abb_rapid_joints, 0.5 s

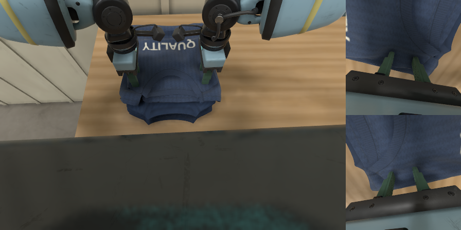R joints 126 29 -110 103 -85 75 -17, 482 -118 905, 1 -2 -100, 100 0 1, 43. L joints 122 27 -105 102 93 -77 -16, 481 97 908, 1 -1 -100, -100 1 -1, 43. Torso joints 419. Base. Head -3 66. Camera 167 -3 1303, 41 -2 -91, -5 -100 0
T_ROB_R: MoveAbsJ [125.7,28.7,-109.7,103.3,-85.0,74.5,-17.5], vmax, fine, tool0;
T_ROB_R: g_MoveTo 42.7;
T_ROB_L: MoveAbsJ [122.2,27.3,-104.6,102.5,93.2,-77.1,-16.2], vmax, fine, tool0;
T_ROB_L: g_MoveTo 43.3;
Set_torso [418.7];
Set_base [0.0,0.0,0.0];
Set_head [-2.9,65.8];

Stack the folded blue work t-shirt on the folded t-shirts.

T_ROB_R: MoveAbsJ [125.2,28.6,-109.9,103.2,-85.5,74.1,-17.4], vmax, fine, tool0;
T_ROB_L: MoveAbsJ [121.9,27.2,-104.7,102.4,92.9,-76.8,-16.1], vmax, fine, tool0;
